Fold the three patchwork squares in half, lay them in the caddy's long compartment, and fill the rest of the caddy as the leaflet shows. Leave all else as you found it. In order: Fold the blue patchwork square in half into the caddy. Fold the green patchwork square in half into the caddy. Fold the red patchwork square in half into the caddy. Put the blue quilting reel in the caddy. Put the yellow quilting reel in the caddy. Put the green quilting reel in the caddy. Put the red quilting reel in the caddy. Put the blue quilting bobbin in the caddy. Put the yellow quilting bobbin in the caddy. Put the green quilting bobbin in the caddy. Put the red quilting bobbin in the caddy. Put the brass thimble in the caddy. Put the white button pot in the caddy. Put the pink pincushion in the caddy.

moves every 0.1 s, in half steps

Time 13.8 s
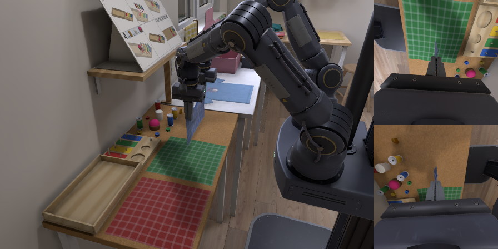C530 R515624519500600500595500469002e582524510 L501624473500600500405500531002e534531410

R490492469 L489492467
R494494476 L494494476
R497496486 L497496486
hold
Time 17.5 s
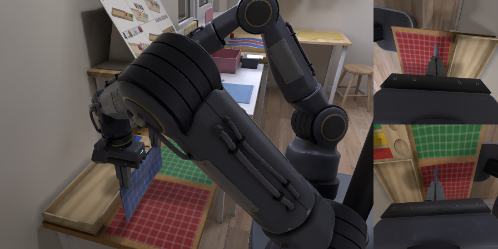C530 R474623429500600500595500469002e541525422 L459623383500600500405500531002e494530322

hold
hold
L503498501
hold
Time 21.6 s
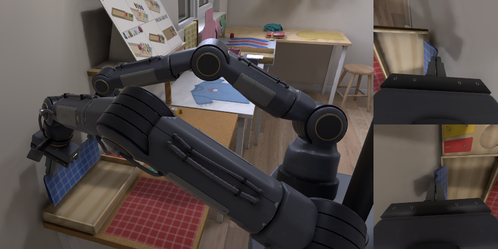C530 R417626448460591513586542472002e516554425 L402626402460591513414458528002e480552340

R502506499 L502506499
R500510500 L502512499
R503514501 L503514501
R503516501 L503518501
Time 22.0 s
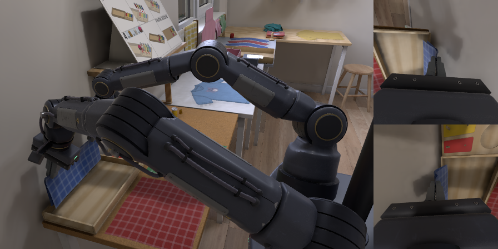C530 R417628448460591513586542472002e515555425 L402629402460591513414458528002e479553340

R504520498 L502518499
R504522498 L502522499
R504524500 L504522498
R508522498 L508522498
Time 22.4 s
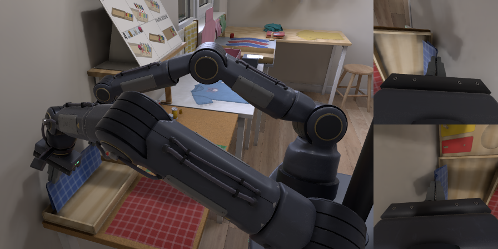C530 R417633448460591513586542472002e514556425 L402633402460591513414458528002e479555341

R511520496 L511520496
R516516496 L518518495
R519516494 L519516494
R521516493 L521514493
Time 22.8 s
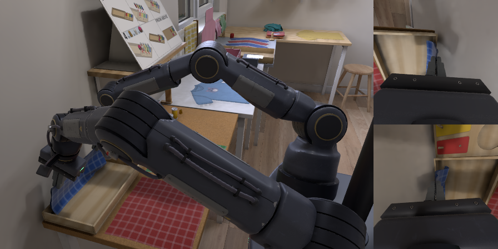C530 R419637447460591513586542472002e515555425 L405637401460591513414458528002e479554340

R521516493 L521516493
R522516495 L524516494
R524516494 L524516494
R524516494 L521514493
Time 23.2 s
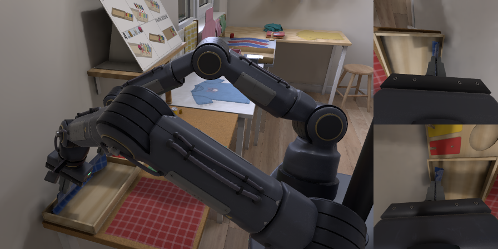C530 R424641446460591513586542472002e516552424 L409641400460591513414458528002e480552340

R521516493501500502500 L521516493
R521516493 L521516493
R521514493 L521516493501500502500
R522514495 L521516493
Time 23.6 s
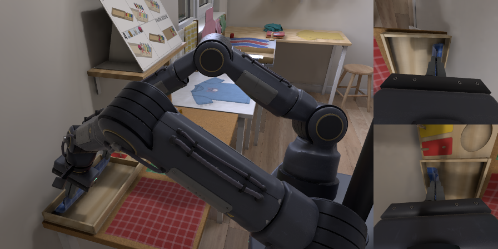C530 R428645444459590513586543473002e517550423 L413645398459590513414457527002e481550340

R522516495501500502500 L521516493
R521516493 L521514493
R521516493 L521516493501500502500
R519516494 L521516493e502500504
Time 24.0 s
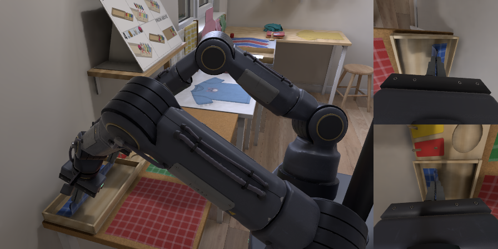C530 R432648443459590513586544473002e518548422 L417648397459590514414456527002e482549340

R521518493501500502500 L521518493e500500504
R521518493 L521518493e501500506
R519516494 L519516494e503500510
R520518496 L519518494499500503500e506500511
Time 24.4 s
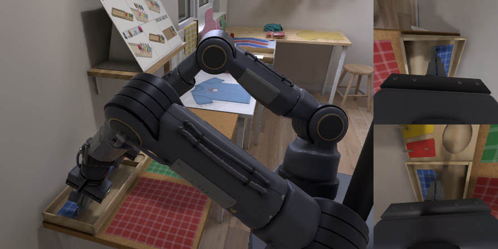C530 R436652442458590514586544473002e518548421 L421653396458590514414456527002e483548342

R520516496501500502500 L519516494
R519514494 L521516493
R518514495 L518514495
R514512497 L513512495
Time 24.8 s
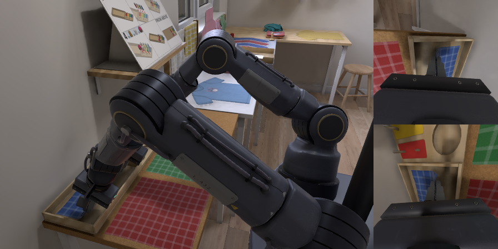C530 R440656441457589514585545473002e519547421 L425656395457589514415455527002e485547344

R511510496 L511510496
R511508496 L511508496501500502500
R510506497 L510506497
hold
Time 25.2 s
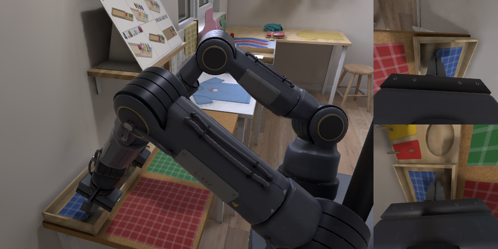C530 R441658440457589514585545473002e518548420 L427658394457589514415455527002e486547346

hold
hold
R502498499501500502513 L502498499500498500513
hold
L502498499500500500500
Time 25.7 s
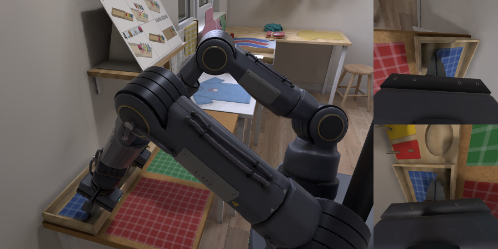C530 R442658440457589514585545473002e518547420 L427658394457589514415455527002e486547346

hold
hold
hold
R504492500 L504492500
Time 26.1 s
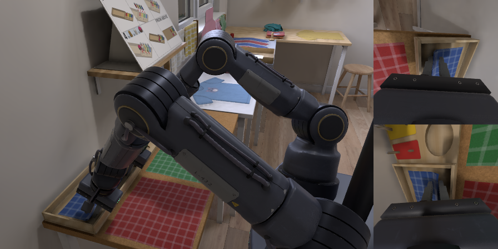C530 R442658440457589514585546473015e518547420 L427658394457589514415455527015e486547346

R510482497 L510482497
R515468494 L516468496
R521456493 L521458493
R528450494500500500507 L528450494500500500507
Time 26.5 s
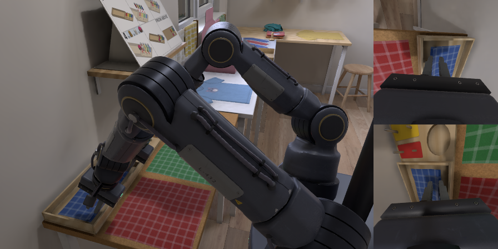C530 R445651439456589514585546473015e522543419 L430652393457589514415455527015e488542343

R534444495 L534444495
R540448503498500496514 L541448505499500498514
R548460517496500493500 L547460515497500495500
R553480535497502490520 L552478533497502490514
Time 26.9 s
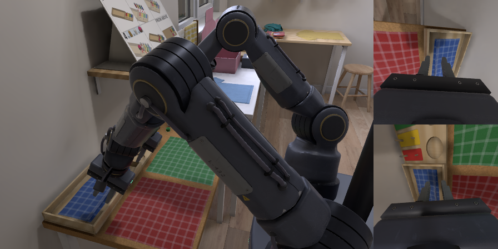C530 R454642441459590513586543473034e530534420 L439642395459590513414457527035e494535340

R559492545496502489500 L556492544495502487500
R562500551495500487507e528488555 L560500551495500487507
R563500552495500487500e529492557 L562502555495500487500
R564502554496502484507 L562502555495500487506
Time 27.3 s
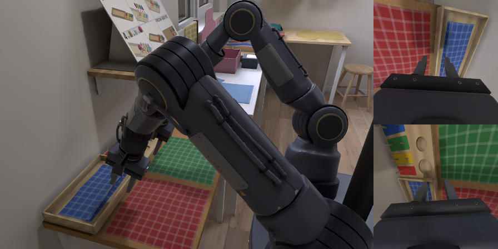C530 R466642452468594510589534471048e536530430 L451642406468594510411466529049e495536344

R565502551496502484500 L564500554497502486500
R564502554495502487507 L561500553497502486507
R563500552495502487500 L561502553495502487500
R562500551495500487500 L560502551495500487500
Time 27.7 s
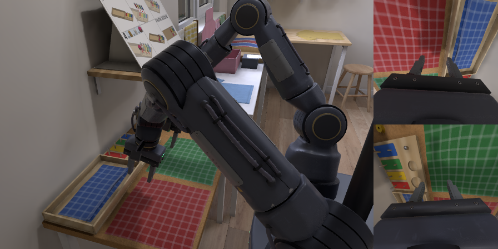C530 R479643463478597507592523469056e542529439 L463643417477597507408476531056e496539351

R563500552495500487500 L563500552497500486500
R564500554497502486500 L561500553497502486500
R563500552497502486500 L561500553495502487500
R562500551497500486500 L560500551495502487500
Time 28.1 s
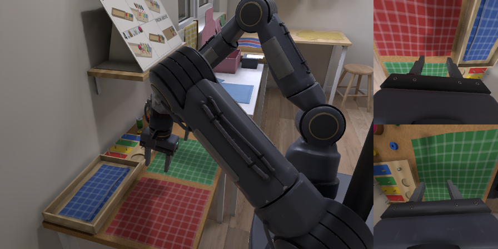C530 R490643473486599505593515468056e547529445 L474643427486599504407485532056e497543359

R563500552495500487500 L563500552497500486500
R563500552494502485500 L563500552497500486500
R562500551495502487500 L560500551495502487500
R553506542498500488500 L551506543496502489500
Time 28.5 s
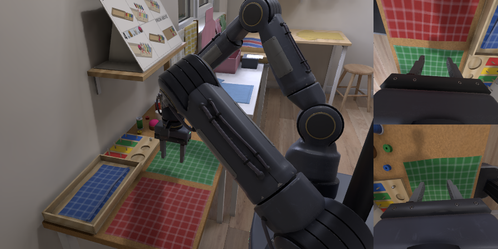C530 R504644485497600501594503467056e551530451 L488643439497600501406497534056e500549368

R539516529498500492500 L536518528498500492500
R518524513499500494500 L518526513500500496500
R506528503 L506528503
R502522499 L502522499
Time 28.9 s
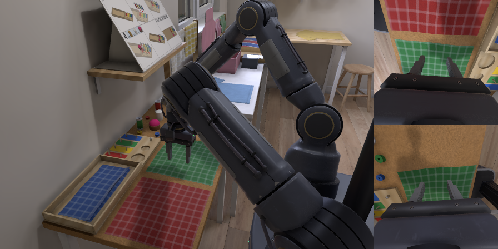C530 R508648488500600500594500467056e550533454 L492648442500600500406500534056e501554373

hold
R501500497 L501500497
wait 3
R501498497
R500498496 L500498496
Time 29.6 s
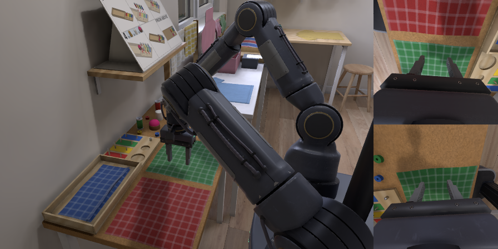C530 R508650488500600500594500467056e549534454 L491650442500600500406500534056e501555373

hold
hold
hold
R501506497501500502477 L502508499500500500477
R502516499 L502516499
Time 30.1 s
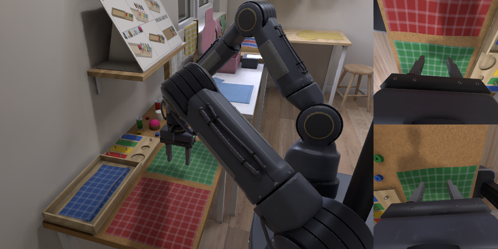C530 R508650488500600500594500467056e549534454 L491650442500600500406500534056e501555373

R502524499500500500500 L501524497
R502526499 L499526498
R501526497 L501528497
R502526499 L502528499
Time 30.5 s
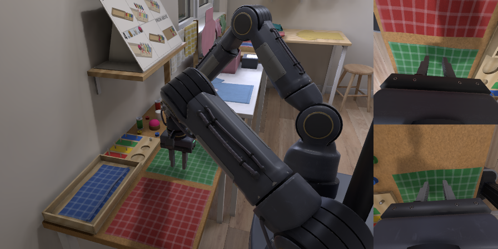C530 R508655488500600500594500467034e547537456 L491655442500600500406500534033e500558375

R500524500 L502526499
R502520499 L502520499
R501512497 L501512497
hold
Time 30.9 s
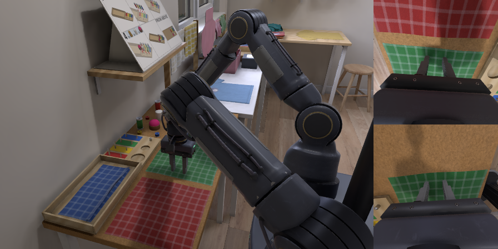C530 R508660488500600500594500467033e545539457 L491660442500600500406500534033e500560376

R501498497
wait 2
R502500499 L502500499
R502502499 L502504499
R501504497 L501506497
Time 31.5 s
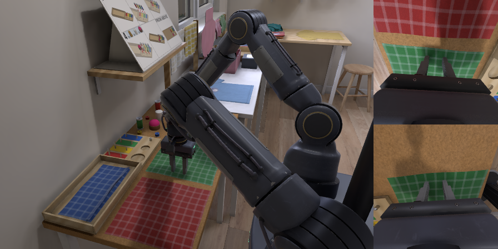C530 R508661488500600500594500467033e544540457 L491661442500600500406500534033e500561376

R501504497 L501504497
R501504497 L501504497
R501504497 L501506497
R499504498 L501506497
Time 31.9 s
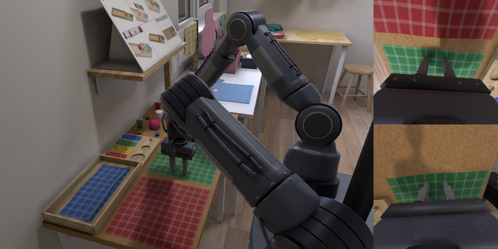C530 R508662488500600500594500467033e544540458 L491662442500600500406500534033e500561376

R499504498 L501506497
hold
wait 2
R501504497500500500492 L501506497500500500493
L501504497
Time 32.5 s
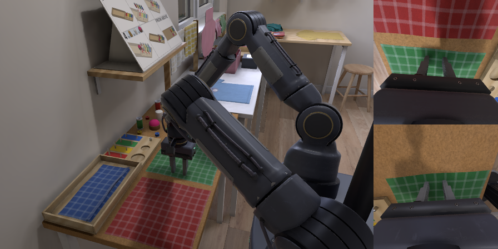C530 R508662488500600500594500467033e544541458 L491662442500600500406500534033e500561377

hold
L501504497500500500504
R501502497
hold
hold
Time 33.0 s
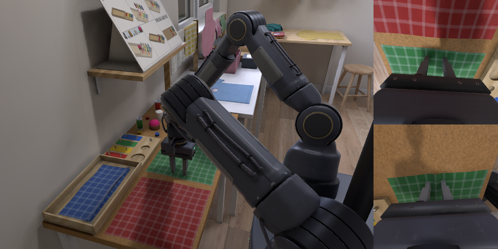C530 R507662488500600500594500467026e544541458 L491662442500600500406500534033e500561377

R501504497
R501504497500500500503
hold
R501504497500500500495 L501504497500500500492
hold
R501502497
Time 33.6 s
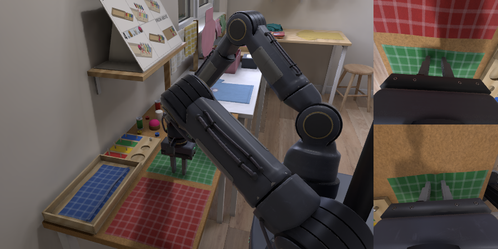C530 R507662488500600500594500467026e544541458 L491662442500600500406500534026e500561377

hold
R501504497
hold
hold
hold
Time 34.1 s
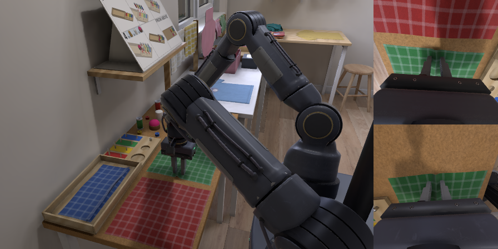C530 R507662488500600500594500467021e544541458 L491662442500600500406500534020e500561377

R503502496500500500494 L501504497500500500495
hold
R503504496
hold
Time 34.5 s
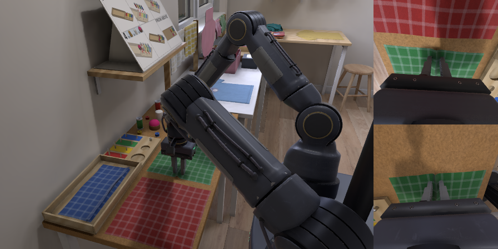C530 R507662488500600500594500467016e544541458 L491662443500600500406500534016e500561377

hold
hold
R501504497500500500494 L501506497500500500494
hold
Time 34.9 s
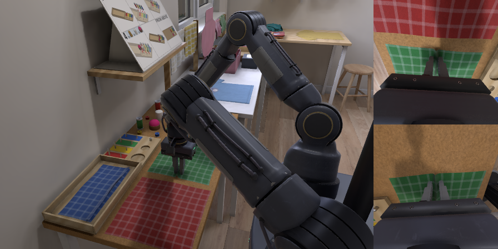C530 R507662488500600500594500467016e544541458 L491662443500600500406500534011e500561377

L501504497
hold
hold
hold
R503504496500500500496 L501504497500500500496
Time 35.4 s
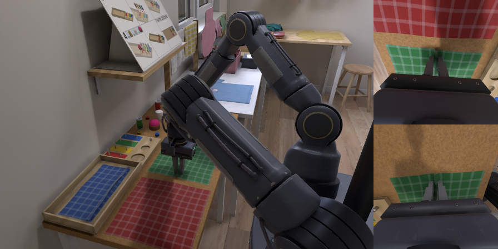C530 R507662488500600500594500467011e544541458 L491662443500600500406500534011e500561377

hold
R501504497500500500504
L501506497500500500504
R501498497 L501498497
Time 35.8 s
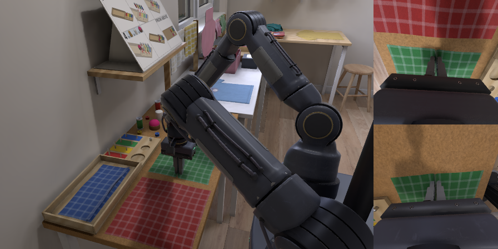C530 R507662488500600500594500467004e544541458 L491662443500600500406500534005e500562377

hold
hold
hold
hold
R502498499500500500495 L502500499500500500495
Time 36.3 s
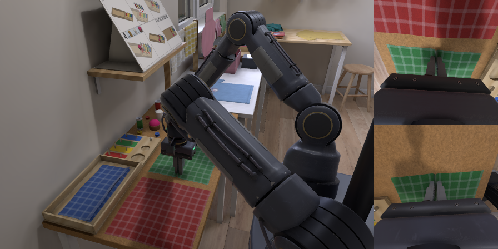C530 R507662488500600500594500467006e544540458 L491662443500600500406500534005e500561376

R502500499
R501502497 L501502497
R501502497 L501504497
hold
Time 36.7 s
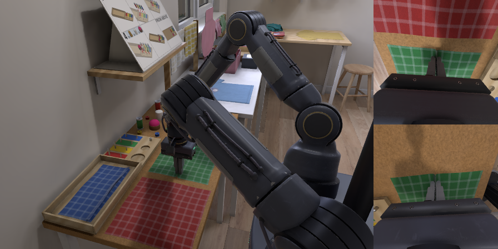C530 R508662488500600500594500467002e544540458 L491662443500600500406500534002e500561377

R499504498
hold
R501502497
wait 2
R501496497 L501496497
R501488497 L501488497
R501478497 L501480497
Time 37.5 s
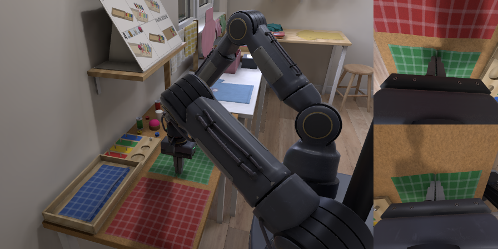C530 R507661488500600500594500467002e544540457 L491661443500600500406500534002e500561376

R501472497 L502474499
R501470497 L502470499
R500468500 L502466499
R502462499 L501462497
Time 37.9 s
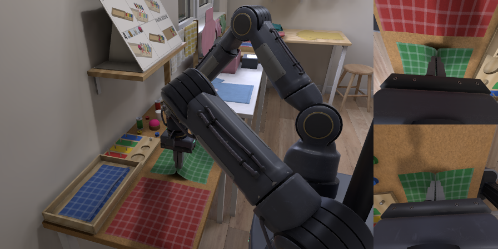C530 R507655488500600500594500467002e547537456 L491655443500600500406500534002e500558375

R501460497 L501460497
R501454497 L501456497
R501452497 L501452497
R501448497 L501450497
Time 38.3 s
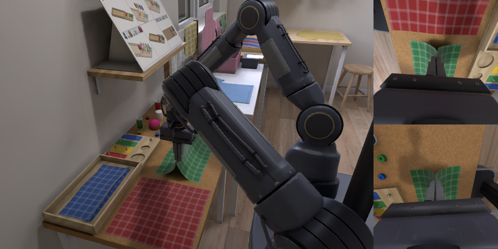C530 R508647488500600500594500467002e550532453 L491647443500600500406500534002e501553373

R501446497 L501446497
R501450497 L500450496
R499452494 L499450494
R497454490 L497454490
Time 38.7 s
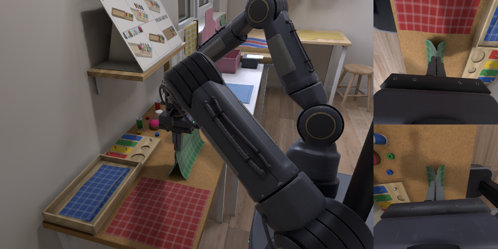C530 R507635488500600500594500467002e555527450 L491635442500600500406500534002e502548370

R495456487 L496458489
R494460485 L494462485
R492466481 L492466481
R490470478 L491470475
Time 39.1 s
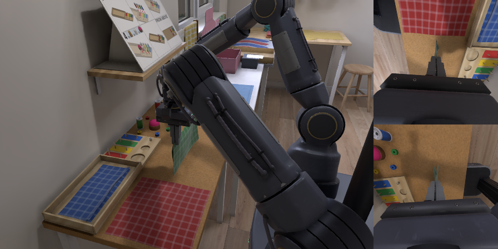C530 R506628485500600500594500467002e558524447 L490628439500600500406500534002e503544366

R488472474 L489474472
R485476469 L487476468
R484480466501498502500 L484480467501498502500
R483486461 L483484464
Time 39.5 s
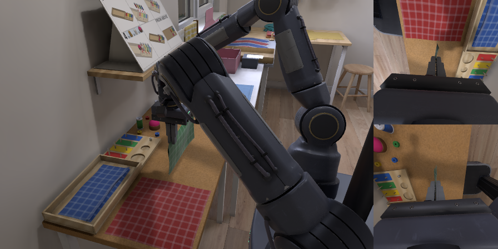C530 R502623479499600500594501467002e559522444 L487623433499600500406499533002e502540361

R482488459 L481488458
R479492457 L480494456
R477496453 L480496454
R478498451 L478496451
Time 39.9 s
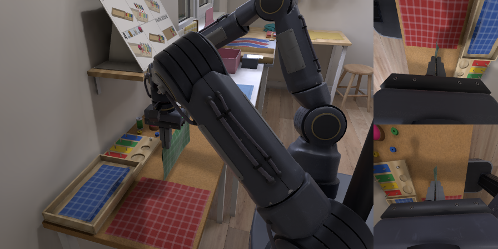C530 R498622470499600500595501467002e558521441 L482622424499600500406499533002e500536353

R478496451501500502500 L478496451
R476496452 L478498451501498502500
R476498452501498502500 L478498451
R476498452 L478498451
